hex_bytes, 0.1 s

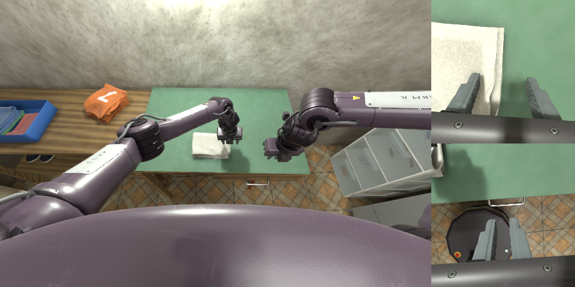R 213 546 258, 0 99 14, 100 0 -1, 16. L 73 702 411, 11 98 14, 99 -11 -6, 57. Base. Head 0 60. Camera 759, 0 87 50, 100 0 0

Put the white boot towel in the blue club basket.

800800800800800800DBA80D7EE7C38008008007A3800800800800800
